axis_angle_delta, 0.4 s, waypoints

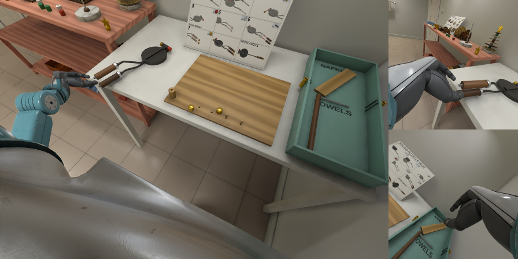R 624 -240 290, 49 11 -87, 84 19 50, 12, tips 15 28 124, 15 67 126, 6 44 74. L 397 613 70, 82 -17 -55, -21 -98 -1, 21, tips 15 -22 124, 15 -72 125, 6 -43 74. Base. Head 26 59. Camera 141 30 514, 46 23 -86, 45 -90 0

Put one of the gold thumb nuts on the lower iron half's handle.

right position: 0.0 0.0 0.0; gripper: 1.2; thumb: 0.0 0.0 0.1; index: 0.1 0.0 0.0; middle: 0.0 0.0 0.0
left position: -0.8 -1.3 4.2; rotation: 0.63 -0.02 -0.78 16.3; gripper: 3.8; thumb: 0.0 1.1 0.0; index: 0.0 -1.1 0.0; middle: 0.0 0.0 0.0
base: 0.0 0.0 0.0
